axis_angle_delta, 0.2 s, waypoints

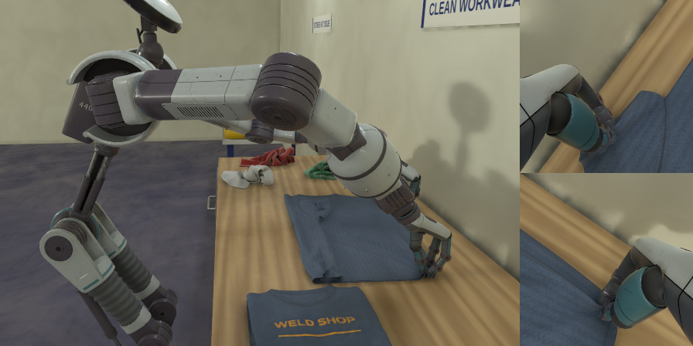R 865 -286 826, 4 0 -100, 100 0 4, 0, tips 17 45 154, 27 61 154, 5 62 156. L 979 180 833, 3 -2 -100, -85 52 -3, 0, tips 21 -48 154, 30 -66 155, 6 -62 155. Base. Camera 340 -1344 1417, 7 96 -29, 100 -7 0

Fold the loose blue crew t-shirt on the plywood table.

right position: -0.1 0.0 0.8; rotation: -0.15 -0.99 0.00 0.5; thumb: 0.7 2.9 -1.0; index: 0.2 -1.7 -0.7; middle: 0.2 -1.1 -0.6
left position: -0.4 0.0 1.6; rotation: -0.34 -0.25 0.90 1.7; gripper: 0.0; thumb: 0.4 -2.8 -1.1; index: -0.1 1.9 -0.8; middle: 0.1 1.0 -0.5
base: 0.0 0.0 0.0
